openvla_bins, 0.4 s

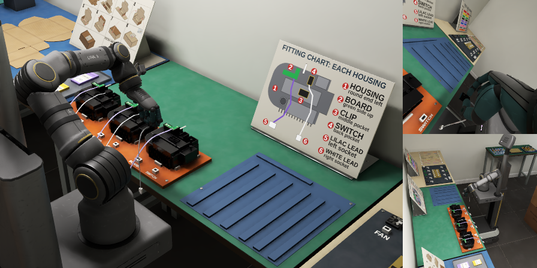R -140 -21 1660, 7 86 50, 70 32 -64, 3, tips 14 27 91, 17 47 92, 6 38 53. Base. Camera 1079, -1 -84 -55

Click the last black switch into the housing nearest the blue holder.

158 139 189 128 128 128 1 128 128 128 128 128 128 128 128 128 128 128 128
